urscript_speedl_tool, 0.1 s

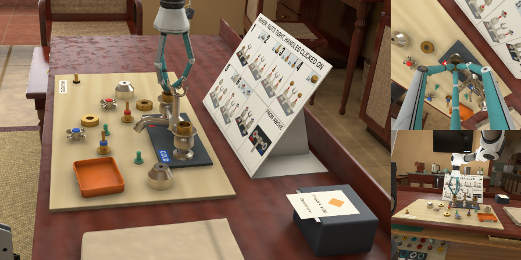R -37 507 1231, 0 100 0, 49 0 -87, 6, tips 0 -10 199, 7 4 199, -9 4 199. Base. Camera 626, 3 45 89, 100 -6 0

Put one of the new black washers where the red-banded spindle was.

speedl(in_tool([0.000, 0.000, 0.000, 0.00, 0.00, 0.00]), a=5)
rq_move(255)
set_thumb([0.000, 0.000, 0.000])
set_index([0.000, 0.000, 0.000])
set_middle([0.000, 0.000, 0.000])
set_base([0.000, 0.000, 0.00])
